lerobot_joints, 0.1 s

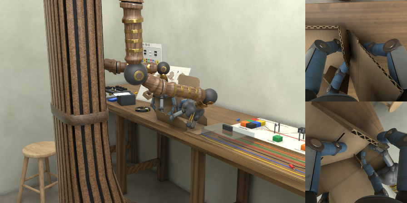R joints 47 -6 -35 80 49 -91 -108, 474 -63 49, 0 81 -58, 0 58 81, 64, tips 0 -42 177, 73 1 178, 0 42 179, -99 4 177. L joints -88 -14 59 95 13 -87 -14, 477 138 27, 0 -1 -100, -73 69 -1, 50, tips 0 35 179, 36 -2 179, 0 -35 179, -34 -1 180. Torso joints 628. Base. Camera -650 -1582 594, 51 83 -23, 85 -52 -1
{"right_j1.pos": 47.0, "right_j2.pos": -5.7, "right_j3.pos": -34.9, "right_j4.pos": 80.3, "right_j5.pos": 49.4, "right_j6.pos": -90.5, "right_j7.pos": -108.5, "right_grip.pos": 33, "right_thumb_x.pos": 0.0, "right_thumb_y.pos": -42.0, "right_thumb_z.pos": 176.8, "right_index_x.pos": 73.3, "right_index_y.pos": 0.8, "right_index_z.pos": 178.4, "right_middle_x.pos": -0.3, "right_middle_y.pos": 41.8, "right_middle_z.pos": 179.0, "right_ring_x.pos": -98.9, "right_ring_y.pos": 3.9, "right_ring_z.pos": 177.1, "left_j1.pos": -87.9, "left_j2.pos": -14.4, "left_j3.pos": 59.2, "left_j4.pos": 95.1, "left_j5.pos": 12.8, "left_j6.pos": -87.2, "left_j7.pos": -14.2, "left_grip.pos": 25, "left_thumb_x.pos": 0.0, "left_thumb_y.pos": 34.6, "left_thumb_z.pos": 179.1, "left_index_x.pos": 36.1, "left_index_y.pos": -1.7, "left_index_z.pos": 179.3, "left_middle_x.pos": 0.2, "left_middle_y.pos": -34.6, "left_middle_z.pos": 178.9, "left_ring_x.pos": -34.3, "left_ring_y.pos": -0.7, "left_ring_z.pos": 179.6, "t1.pos": 627.7, "forward.pos": 0.0, "left.pos": 0.0, "turn_left.pos": 0.0}

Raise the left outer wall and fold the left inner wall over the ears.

{"right_j1.pos": 46.7, "right_j2.pos": -4.8, "right_j3.pos": -35.5, "right_j4.pos": 78.5, "right_j5.pos": 50.7, "right_j6.pos": -90.5, "right_j7.pos": -109.4, "right_grip.pos": 45, "right_thumb_x.pos": 0.0, "right_thumb_y.pos": -67.0, "right_thumb_z.pos": 181.8, "right_index_x.pos": 64.3, "right_index_y.pos": 7.8, "right_index_z.pos": 177.4, "right_middle_x.pos": -0.3, "right_middle_y.pos": 41.9, "right_middle_z.pos": 179.0, "right_ring_x.pos": -85.9, "right_ring_y.pos": 11.9, "right_ring_z.pos": 179.1, "left_j1.pos": -88.4, "left_j2.pos": -14.0, "left_j3.pos": 59.8, "left_j4.pos": 94.5, "left_j5.pos": 12.3, "left_j6.pos": -87.4, "left_j7.pos": -14.9, "left_grip.pos": 26, "left_thumb_x.pos": 0.0, "left_thumb_y.pos": 34.6, "left_thumb_z.pos": 179.1, "left_index_x.pos": 32.0, "left_index_y.pos": 3.3, "left_index_z.pos": 178.4, "left_middle_x.pos": 0.2, "left_middle_y.pos": -36.5, "left_middle_z.pos": 179.1, "left_ring_x.pos": -34.3, "left_ring_y.pos": 0.3, "left_ring_z.pos": 179.6, "t1.pos": 626.8, "forward.pos": 0.1, "left.pos": -0.1, "turn_left.pos": 0.0}
